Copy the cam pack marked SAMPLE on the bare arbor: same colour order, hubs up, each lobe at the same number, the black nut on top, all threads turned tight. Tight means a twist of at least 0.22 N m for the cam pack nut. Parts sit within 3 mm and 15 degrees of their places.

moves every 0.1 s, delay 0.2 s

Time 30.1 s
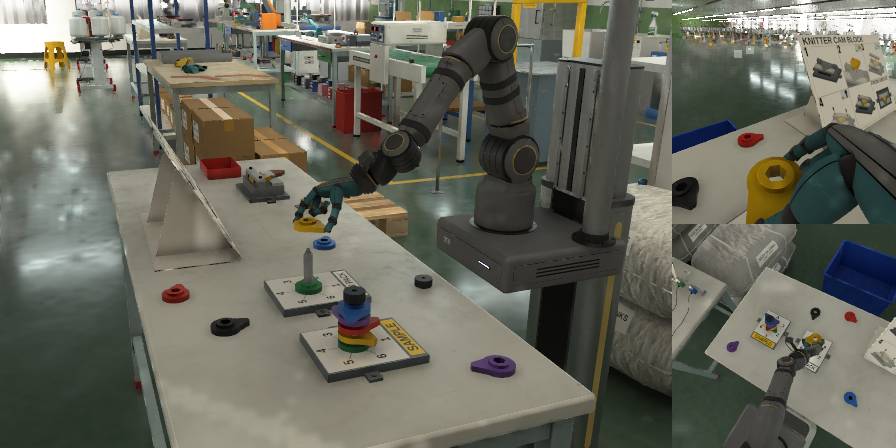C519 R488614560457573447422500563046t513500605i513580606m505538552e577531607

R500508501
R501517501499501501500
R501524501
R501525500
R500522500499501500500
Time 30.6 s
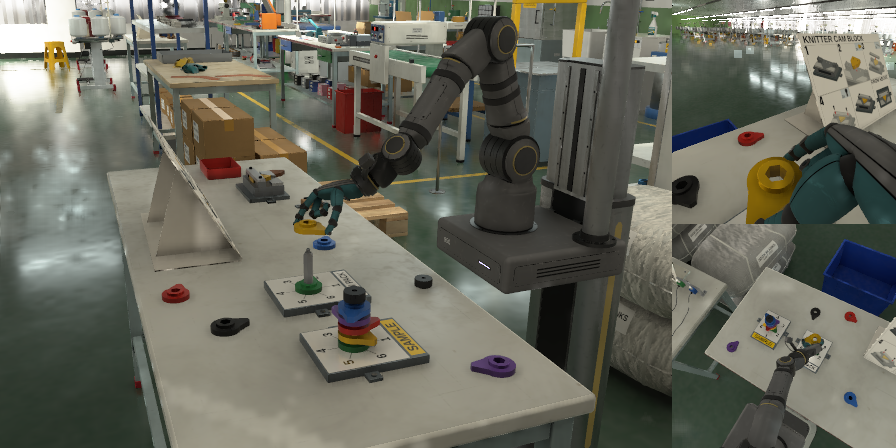C519 R489616560457573447423500564046t513500605i513580606m505538552e575532606

R500519500
R500514501
R500512501
R500510501
R500510501
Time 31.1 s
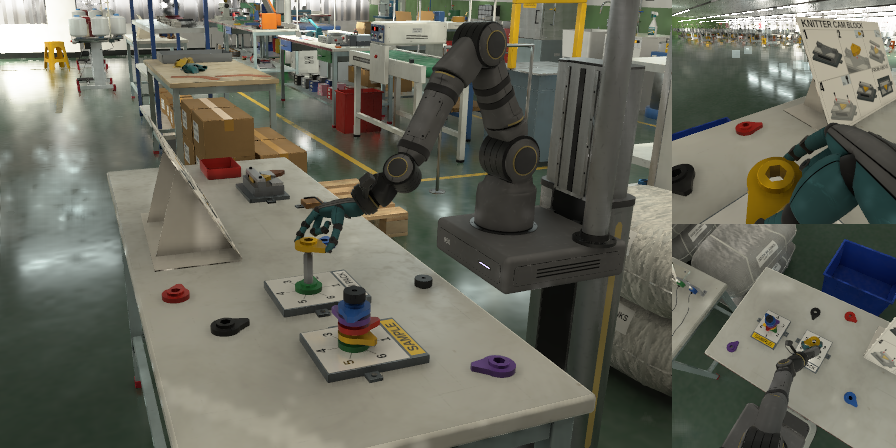C519 R489625560456572447423501564046t513500605i513580606m505538552e570534604

R499511500
R500513500
R500518500
R500522500
R500526500
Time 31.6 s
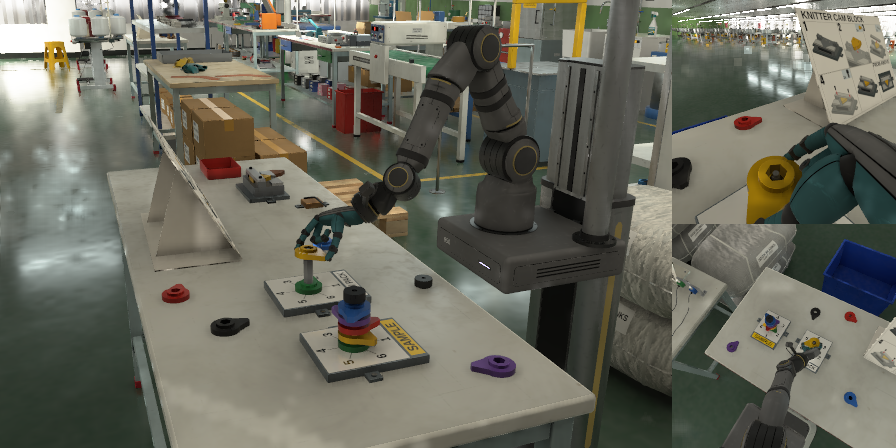C519 R489629560456572447424501564046t514500605i513580606m505538552e567536602

R500527500
R500524500
R500519500
R500513500
R500508501
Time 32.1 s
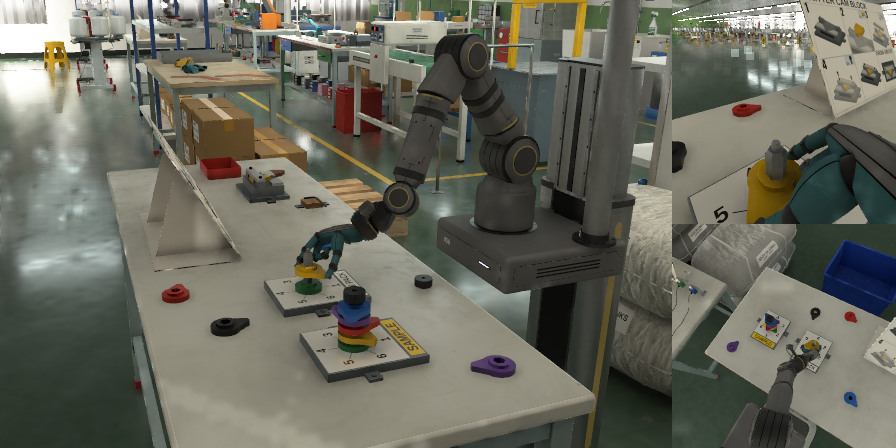C519 R489639560456572447424501564046t514501605i513581605m505538552e560541599

hold
R500502501
hold
R500500500
hold
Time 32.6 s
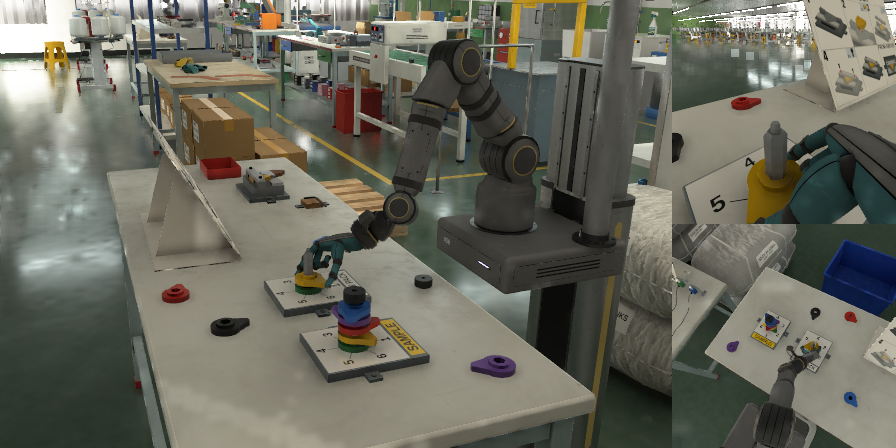C519 R489642560456572447423501564046t514501605i513581605m505538552e558542598

hold
Rt500504500i500495501
R500499500500499500500t500499500i500499500
Ri500501500
Rt500498500i500501500
Rt500498500i500502500
Rt500497500i500502500
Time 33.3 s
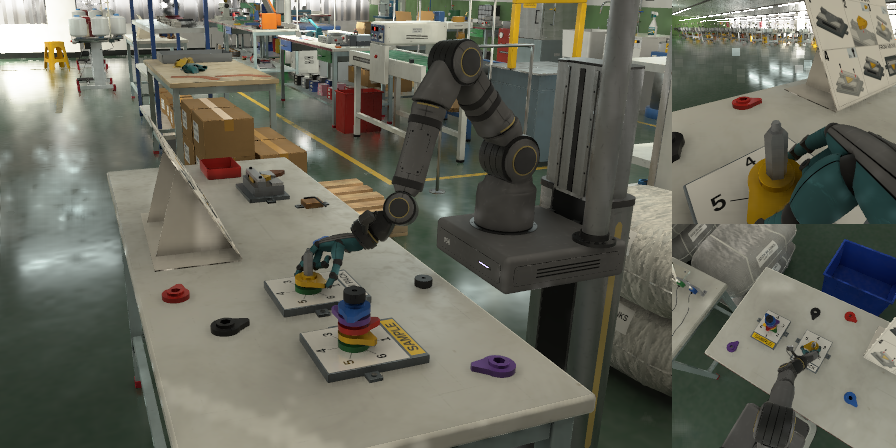C519 R489641560456572447423501564049t513499605i512583605m505538552e558542598

Rt500494499i500504499m500499504
Ri501502499m500498506
Ri500501500m500499507
Rt499498500m500500505
Rm500500504
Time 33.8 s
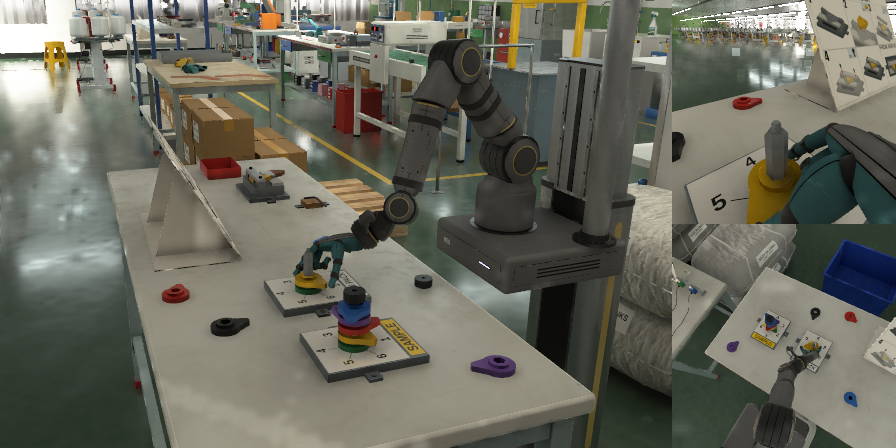C519 R489641560456572446423501564056t513493604i513587604m505536558e558542598

hold
R500499501
R502496503
R504492506
R507487510
R510482514
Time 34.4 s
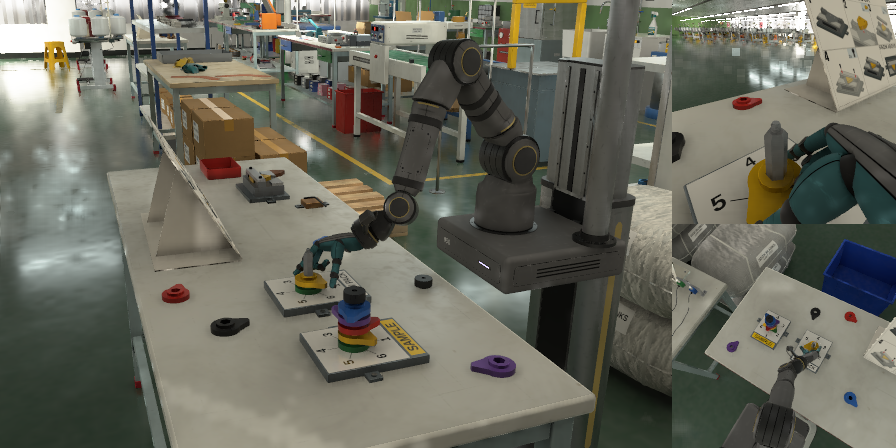C519 R489641560456572447423501564057t512492604i512587605m505536562e559541599

R513477518
R514472520
R503462517
R488452511500499500500t500499500m500500501
R469446505500498500500
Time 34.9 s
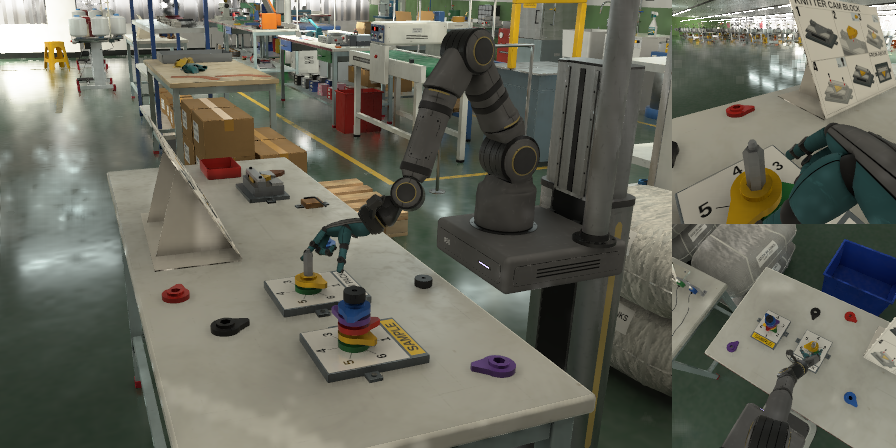C519 R494631567456572446423501564057t512492604i512586605m505536562e569534605

R456446502500497501500
R445452501499496501500
R438459501499496501500
R433467501499496501500
R429474501499496501500
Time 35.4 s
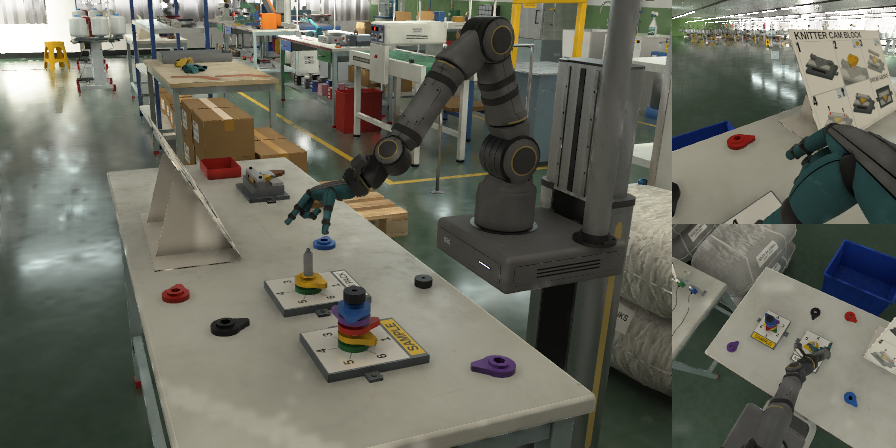C519 R480613568458572445421501561058t512491604i512586605m505536563e574532608

R427483502499495501500
R425491502499495502500
R425500503499494502500
R425509504498495502500
R429521507498495501500
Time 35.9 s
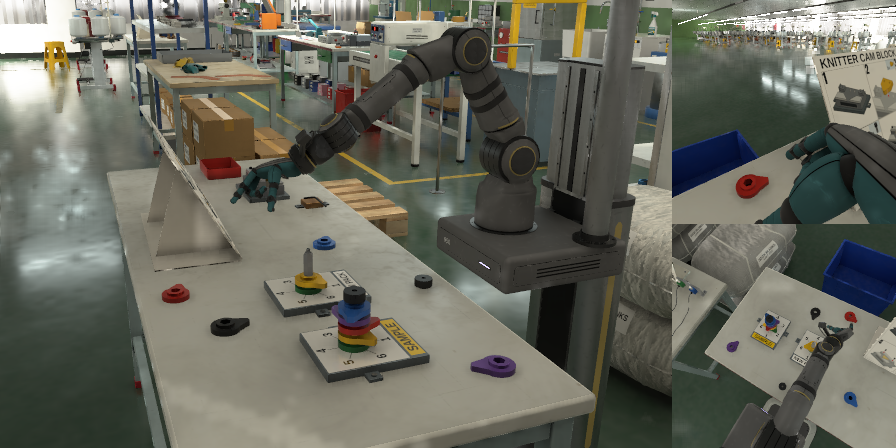C519 R453605568461571442417500556058t512491604i512586605m505536563e557540608

R434533509497495501500
R447547510498495501500
R460558511498495501500
R479563509498496501500
R494562505498497501500
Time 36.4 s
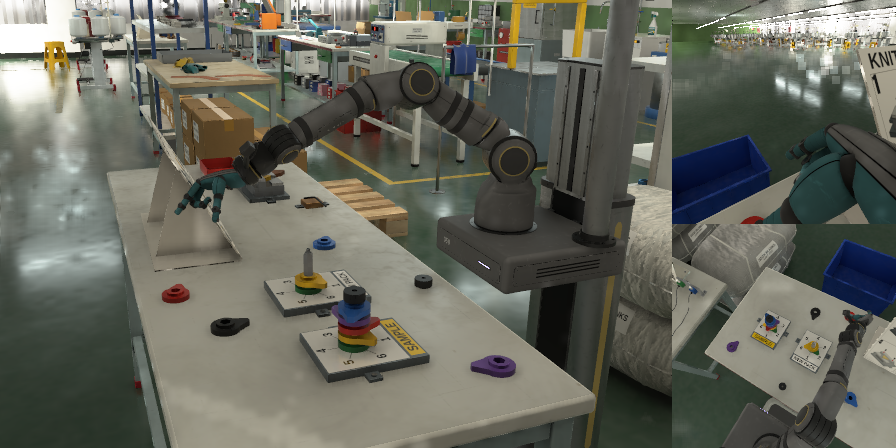C519 R427616570465570437413500550058t512491604i512586605m505536563e536564616

R505552502499498501500
R509539500
R507522501500499500500
hold
hold
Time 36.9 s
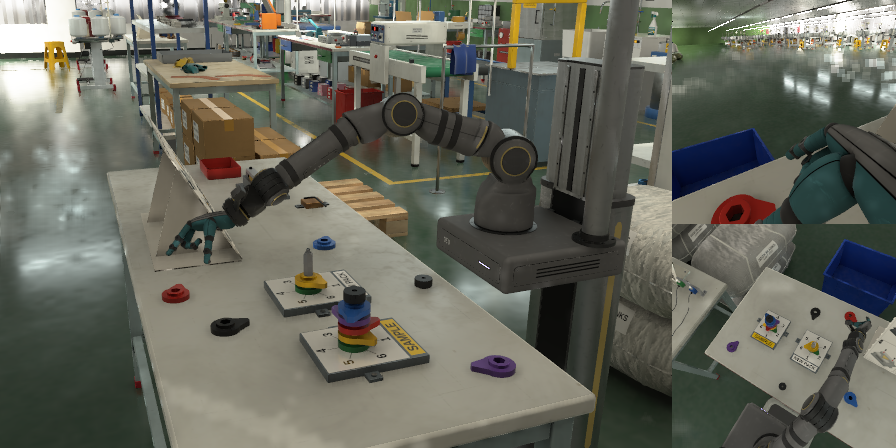C519 R426637572466568435411500546058t512491604i512586605m505536563e533571608

hold
hold
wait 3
R501499501
hold
hold
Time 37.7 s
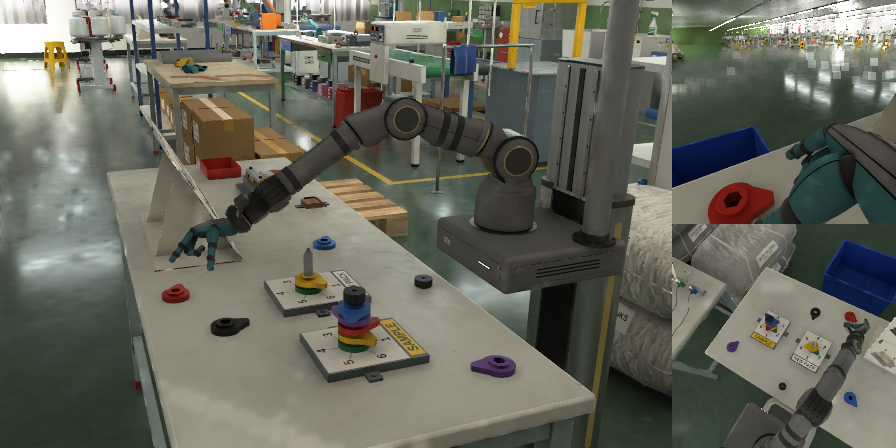C519 R426638572467568435411500546058t512491604i512586605m505536563e533571607

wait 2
R498502496t500505501i500495501
R495504491
R492508484i500495500
R489510480t500503500i500497500
R489512479500501501500t500503500
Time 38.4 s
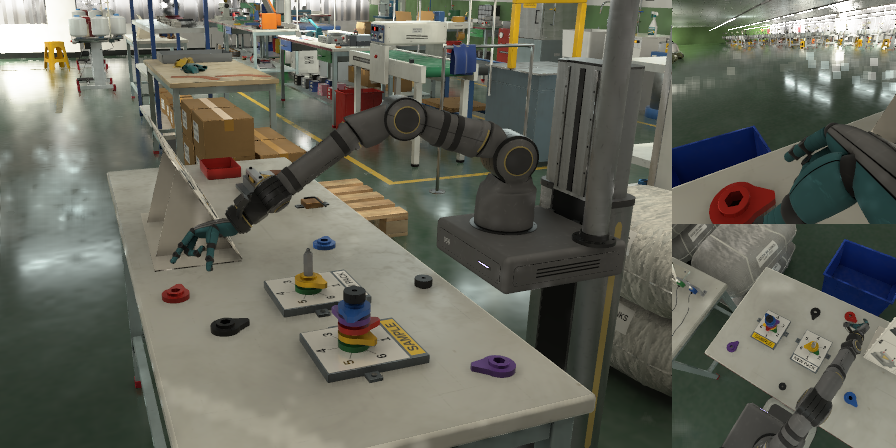C519 R426639570467568435411500546051t512495605i512582606m505536563e533573608

R490514481
R491514484i500501500
R493515487t500502500i500495500m500500499
R494514492t500501500i500499500m500501500
R496513495t500503500i500498500m500500499
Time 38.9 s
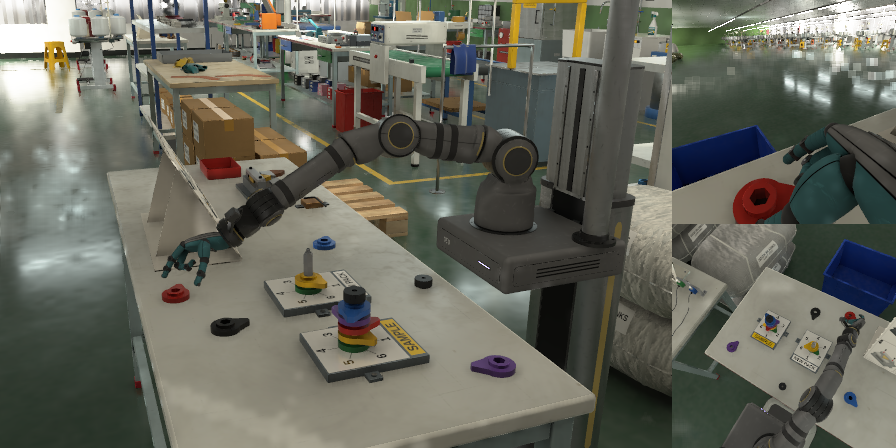C519 R422644563466568435411500546047t513499605i512580606m505536563e530585607

R498512497t500500499i500502500m499500500
R499510498t500499500m499500500
R499508499m500500501
hold
hold
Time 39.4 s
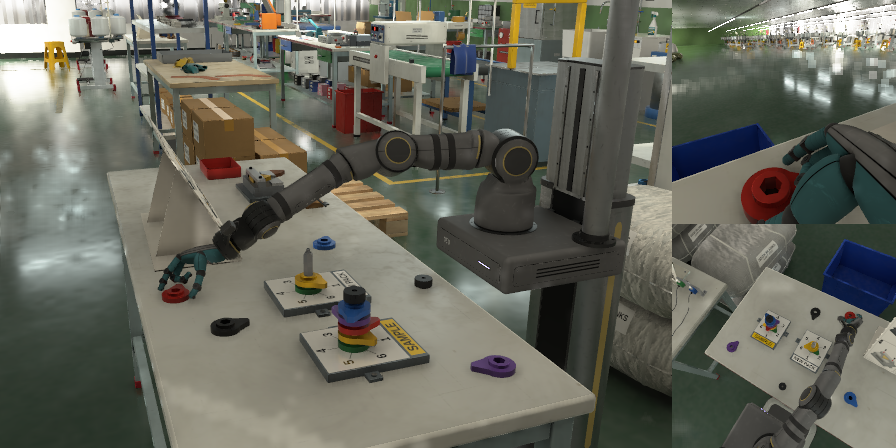C519 R421650561466568435412500547046t513499605i512579606m505536562e529591606

R500502500
Rt499503500i500498500m500500499
Rt499507501i500494501m500500498
Rt499509501i500492501m500500497
Rm500500497
R500501500m500500497
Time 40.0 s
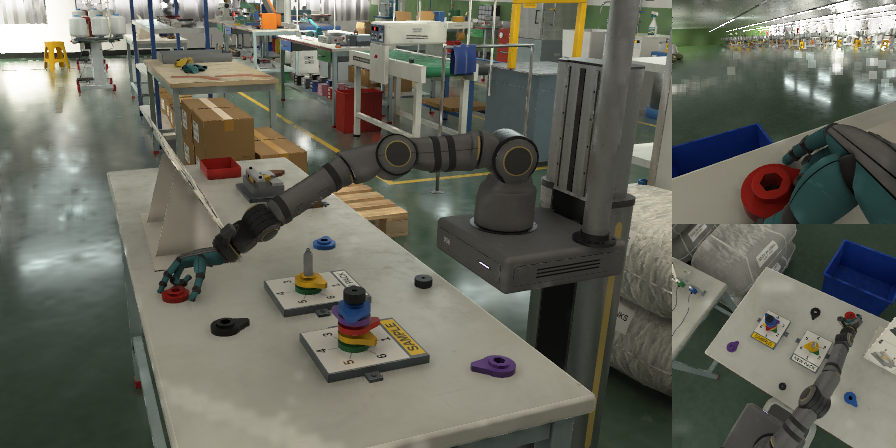C519 R421650561465568435412500547041t514503605i513575606m505537561e529592606

Rm500500497
R500500500
Rt499503500i500497500m500500497
hold
Rm500500498
Rm500500498
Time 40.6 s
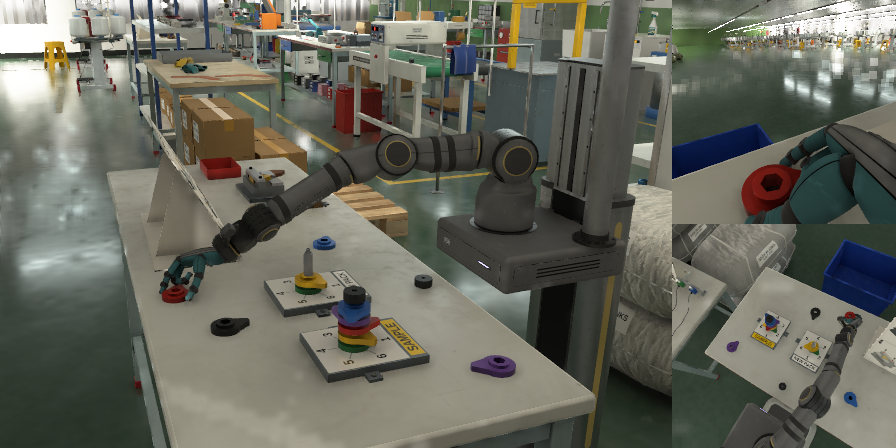C519 R421650561466568435412500547034t514507606i513571607m505537555e529592606

hold
Rm500501498
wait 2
Rt499508499i500492499
Rt499514499i500486499
hold
Rt500517497i501483497
hold
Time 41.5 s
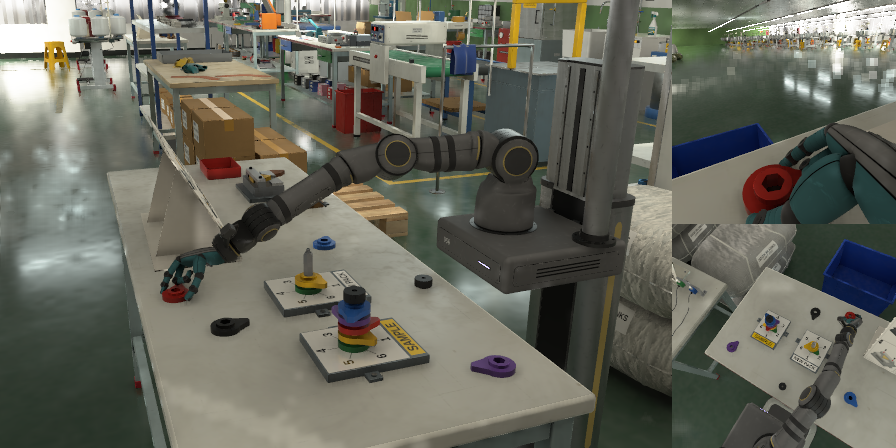C519 R420650561466568435412500547032t514509605i513570606m505538553e529592606

Rt500517497i501483497
Rt500518497i501482497
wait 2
R500495501t500516498i501484498
R500489500t500513499i501487499
R501478500500502500500t500511499i501489499e502478496
R503470499500504500500t500510499i501490499
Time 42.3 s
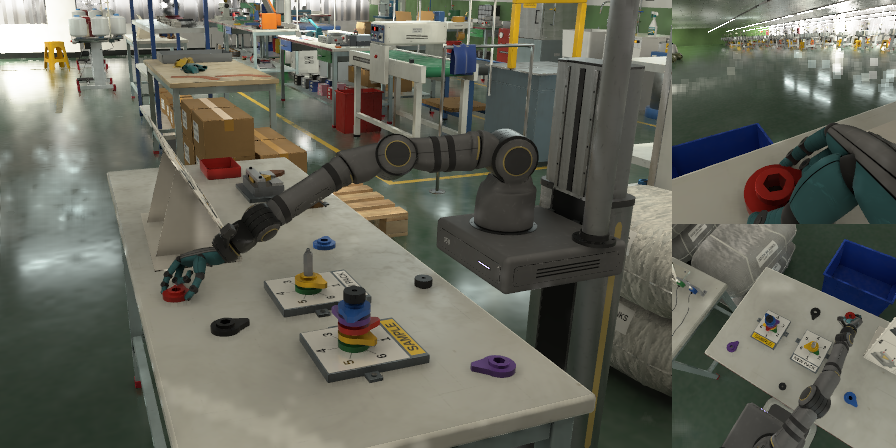C519 R420648561466568435412500547032t514509605i513569606m505538553e529591606

R511467498500509499500t500509499i500491499
R519466499500514499500t500508499i500492499
R528466500500519500500t500508500e530443455
R536465502500522500500e539444453
R543466503500524501500t500507500i500493500e543449460
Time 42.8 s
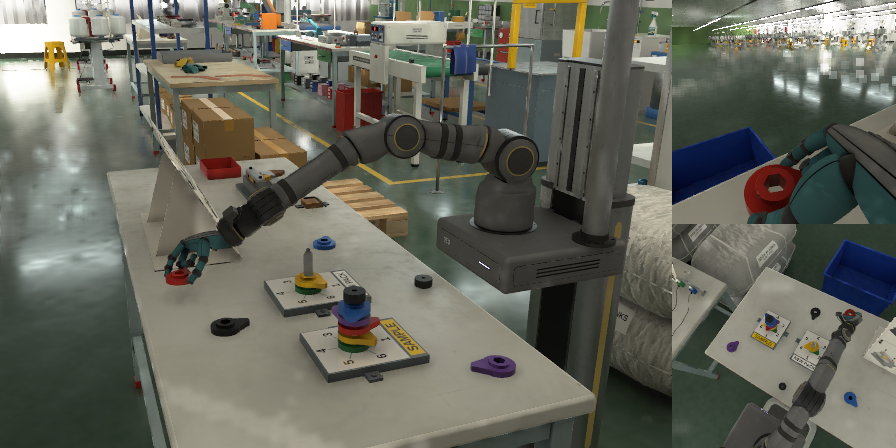C519 R425638560459569440418500557033t514508604i513570605m505538553e535575597

R548469502500525501500e543454469
R552472501500526501500e541459479
R554476500500526500500t500510499i501491499e538464486
R556478499500525499500
R556481498501525499500
